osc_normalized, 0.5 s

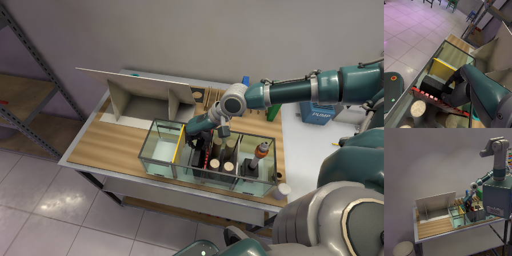R 393 -210 142, -19 4 -98, 65 76 -9, 11, tips 15 28 124, 15 64 126, 6 45 63, -10 43 56, -22 42 51. Base. Head -28 54. Camera 116 -39 706, 51 -27 -81, -47 -88 0

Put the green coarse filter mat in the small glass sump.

[0.000, 0.000, 0.000, 0.000, 0.000, 0.000, 0.65, 0.005, -0.023, 0.000, -0.006, 0.030, 0.000, 0.000, -0.007, 0.054, 0.001, -0.013, 0.047, -0.004, -0.005, 0.025, 0.000, 0.000, 0.000, 0.000, 0.000]
